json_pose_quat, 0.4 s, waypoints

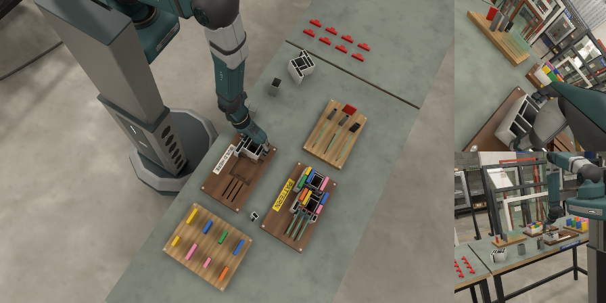R 10 -476 910, -8 0 -100, -1 -100 0, 80, tips 15 -1 124, 21 93 125, 4 94 126. Base. Camera -391 -596 1960, 29 17 -94, 54 -84 2
{"arm": {"position": [0.010, -0.476, 0.910], "rotation": [0.001, -0.999, 0.007, 0.042], "gripper": 0.080, "thumb": [0.015, -0.001, 0.124], "index": [0.021, 0.093, 0.125], "middle": [0.004, 0.094, 0.126]}, "base": [0.000, 0.000, 0.000]}

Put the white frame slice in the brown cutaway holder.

{"arm": {"position": [0.010, -0.477, 0.908], "rotation": [0.001, -0.999, 0.008, 0.043], "gripper": 0.082, "thumb": [0.015, -0.004, 0.124], "index": [0.021, 0.095, 0.125], "middle": [0.004, 0.096, 0.126]}}
